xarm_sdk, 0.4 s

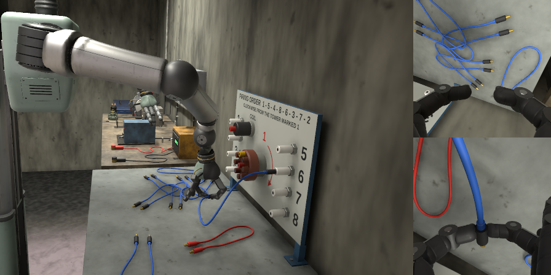R 573 -112 106, 15 5 -99, -75 65 -8, 8, tips 0 -14 128, 23 84 143, 0 11 129, -23 78 145. L 442 427 256, 20 -34 -92, 1 94 -34, 24, tips 0 22 129, 23 -103 129, 0 -20 130, -23 -103 129. Base. Camera 224 -1206 602, 28 93 -23, 96 -27 6
right.set_servo_cartesian([573.4, -112.0, 106.1, -175.2, 7.9, -130.2])
right.set_gripper_position(52)
right.move_thumb(0.0, -14.2, 127.5)
right.move_index(23.0, 83.7, 143.3)
right.move_middle(0.0, 11.3, 129.3)
right.move_ring(-23.0, 78.4, 144.9)
left.set_servo_cartesian([442.3, 427.1, 255.7, -159.4, 11.1, -176.7])
left.set_gripper_position(162)
left.move_thumb(0.0, 22.1, 128.7)
left.move_index(23.0, -102.9, 128.8)
left.move_middle(0.0, -19.6, 130.2)
left.move_ring(-23.0, -102.9, 128.8)
base.move(0.0, 0.0, 0.0)

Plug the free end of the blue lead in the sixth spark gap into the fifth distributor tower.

right.set_servo_cartesian([586.7, -90.1, 141.1, -175.4, 16.9, -159.5])
right.set_gripper_position(0)
right.move_thumb(0.0, 2.5, 116.6)
right.move_index(23.0, 88.6, 139.7)
right.move_middle(0.0, -15.7, 109.9)
right.move_ring(-23.0, 77.5, 145.4)
left.set_servo_cartesian([442.5, 428.0, 255.3, -159.4, 11.1, -176.6])
left.set_gripper_position(161)
left.move_thumb(0.0, 21.8, 128.6)
left.move_index(23.0, -103.0, 128.7)
left.move_middle(0.0, -19.4, 130.5)
left.move_ring(-23.0, -102.9, 128.7)
base.move(0.1, 0.0, 0.0)
